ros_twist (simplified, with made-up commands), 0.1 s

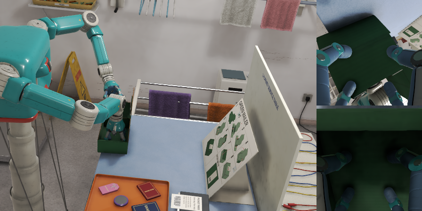R 451 -60 15, 0 0 -100, -67 75 0, 67, tips 0 -40 123, 40 0 123, 0 40 123, -41 0 123. L 445 152 105, 33 -83 -45, 86 46 -22, 64, tips 0 40 123, 39 0 123, 0 -38 123, -40 0 123. Base. Camera 481 -1591 1087, 9 87 -49, 99 -5 9

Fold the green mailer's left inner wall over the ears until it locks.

right_twist: {linear: {x: 0.000, y: 0.000, z: 0.000}, angular: {x: 0.00, y: 0.00, z: 0.00}}
right_gripper: {position: 0.077}
right_thumb: {thumb_x: 0.000, thumb_y: 0.000, thumb_z: 0.000}
right_index: {index_x: 0.000, index_y: 0.000, index_z: 0.000}
right_middle: {middle_x: 0.000, middle_y: 0.000, middle_z: 0.000}
right_ring: {ring_x: 0.000, ring_y: 0.000, ring_z: 0.000}
left_twist: {linear: {x: 0.016, y: -0.057, z: -0.028}, angular: {x: 0.02, y: 0.81, z: -0.17}}
left_gripper: {position: 0.066}
left_thumb: {thumb_x: 0.000, thumb_y: 0.000, thumb_z: 0.000}
left_index: {index_x: 0.000, index_y: 0.000, index_z: 0.000}
left_middle: {middle_x: 0.000, middle_y: 0.000, middle_z: 0.000}
left_ring: {ring_x: 0.000, ring_y: 0.000, ring_z: 0.000}
cmd_vel: {linear: {x: 0.000, y: 0.000}, angular: {z: 0.00}}
